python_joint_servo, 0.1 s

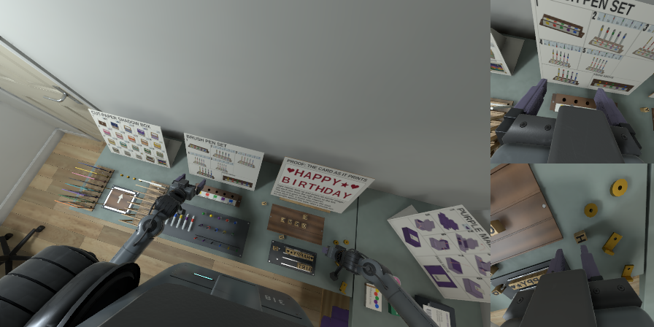R joints -21 62 -37 91 -30 -27 90, 160 -447 59, 0 0 -100, -18 -98 0, 33. L joints -46 22 -1 123 1 -35 21, 312 300 229, 67 0 -74, 0 -100 0, 94. Torso joints 781. Base. Camera 210 14 1006, 30 8 -95, 26 -97 0
right.servo_j([-0.370, 1.080, -0.641, 1.585, -0.516, -0.470, 1.568])
right.gripper.move(0.033)
left.servo_j([-0.797, 0.378, -0.025, 2.154, 0.013, -0.618, 0.370])
left.gripper.move(0.094)
torso.move(0.781)
base.move(0.000, 0.000, 0.000)

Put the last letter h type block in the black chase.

right.servo_j([-0.295, 1.091, -0.685, 1.518, -0.540, -0.415, 1.353])
left.servo_j([-0.798, 0.378, -0.024, 2.154, 0.012, -0.618, 0.371])
